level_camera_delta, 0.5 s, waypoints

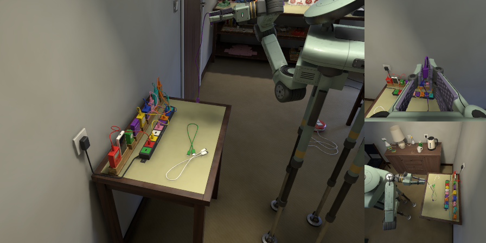R 133 316 1191, -96 24 17, 17 0 99, 12. Base. Camera 872, 0 58 81, 100 0 0

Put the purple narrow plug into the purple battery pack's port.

R536616446499471483488 B500500500
